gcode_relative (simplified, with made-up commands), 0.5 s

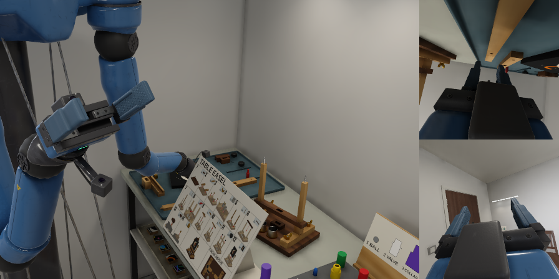R 527 -279 765, 80 -12 59, -14 -99 0, 94. L 136 696 62, 44 62 -65, -82 58 0, 38. Base. Camera 896 -662 943, -47 79 -40, 85 52 3

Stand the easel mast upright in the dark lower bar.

T2 G91 G1 X-0.7 Y-0.5 Z-6.1
